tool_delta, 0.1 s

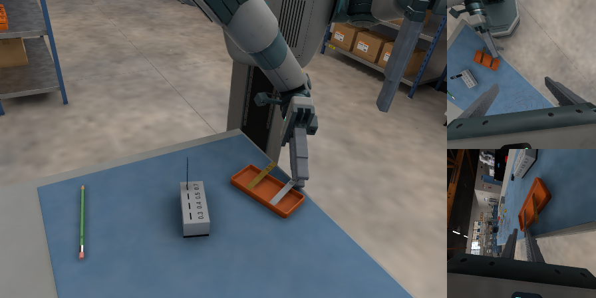R 191 439 521, -4 34 -94, 1 94 34, 22. L 303 199 398, 0 100 0, 99 0 -14, 128. Camera 468, 4 59 81, 100 -8 0

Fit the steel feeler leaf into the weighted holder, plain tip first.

R500500500500500500478 L500500500500500500500
